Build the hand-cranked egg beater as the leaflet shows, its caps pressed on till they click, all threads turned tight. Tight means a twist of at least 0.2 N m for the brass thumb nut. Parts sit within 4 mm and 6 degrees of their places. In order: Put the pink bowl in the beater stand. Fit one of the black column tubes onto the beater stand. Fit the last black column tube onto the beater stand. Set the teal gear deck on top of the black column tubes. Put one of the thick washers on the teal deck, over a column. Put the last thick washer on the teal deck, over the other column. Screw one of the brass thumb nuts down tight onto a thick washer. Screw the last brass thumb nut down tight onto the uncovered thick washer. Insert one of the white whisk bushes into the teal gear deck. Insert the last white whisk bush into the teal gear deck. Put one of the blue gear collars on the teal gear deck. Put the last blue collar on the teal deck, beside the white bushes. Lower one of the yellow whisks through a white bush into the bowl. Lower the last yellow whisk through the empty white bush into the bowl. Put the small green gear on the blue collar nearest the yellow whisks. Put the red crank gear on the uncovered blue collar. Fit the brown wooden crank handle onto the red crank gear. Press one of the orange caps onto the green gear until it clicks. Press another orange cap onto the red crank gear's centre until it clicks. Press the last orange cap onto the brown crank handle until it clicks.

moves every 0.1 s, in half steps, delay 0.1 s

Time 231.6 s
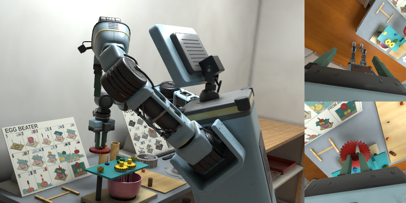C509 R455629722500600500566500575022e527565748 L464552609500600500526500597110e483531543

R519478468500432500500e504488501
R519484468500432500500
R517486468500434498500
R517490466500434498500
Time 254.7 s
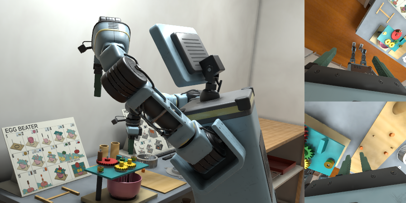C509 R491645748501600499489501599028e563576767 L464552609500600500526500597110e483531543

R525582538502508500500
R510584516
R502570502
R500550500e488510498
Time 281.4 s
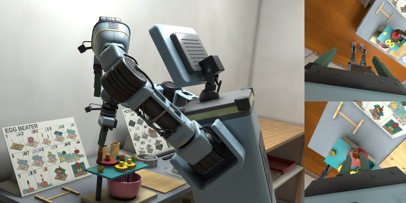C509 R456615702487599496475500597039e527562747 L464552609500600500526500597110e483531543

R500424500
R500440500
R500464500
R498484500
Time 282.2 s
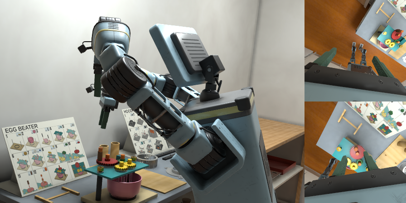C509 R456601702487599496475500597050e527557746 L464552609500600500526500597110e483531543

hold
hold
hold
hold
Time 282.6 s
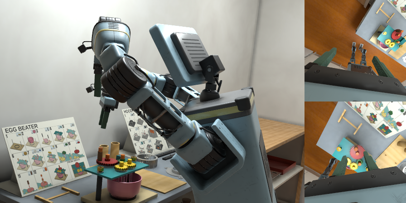C509 R456601702487599496475500597050e527557746 L464552609500600500526500597110e483531543

hold
hold
hold
hold
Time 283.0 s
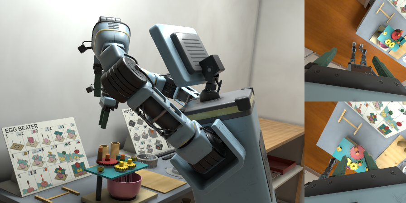C509 R456601702487599496475500597050e527557746 L464552609500600500526500597110e483531543

done
